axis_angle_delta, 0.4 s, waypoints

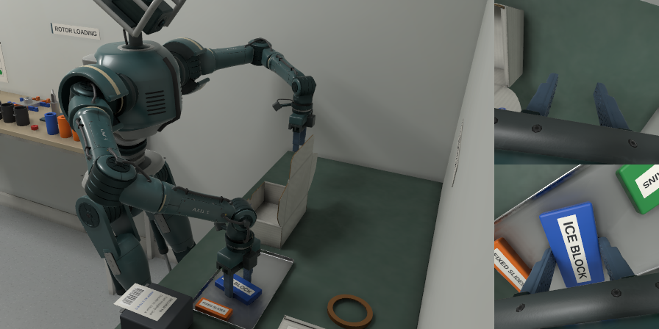R 477 -245 820, -1 0 -100, 27 96 0, 58. L 426 329 971, -1 1 -100, 0 100 1, 50. Base. Camera 858 -1064 1592, -37 82 -44, 91 42 3

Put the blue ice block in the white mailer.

right position: 0.0 0.0 1.0; gripper: 4.7
left position: 0.0 0.0 0.0
base: 0.0 0.0 0.0
